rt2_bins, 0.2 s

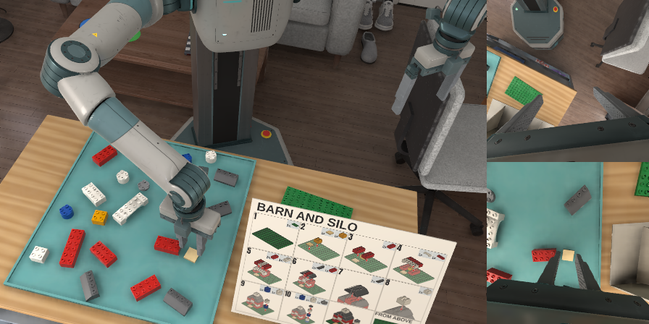R 687 -277 49, 0 0 -100, 64 77 0, 38. L 549 330 288, 0 0 -100, -15 99 0, 128. Base. Camera 1213 -349 1064, -58 20 -79, 26 96 6

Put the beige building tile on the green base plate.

0 129 129 118 127 127 126 180 128 128 128 128 128 128 0 128 128 128
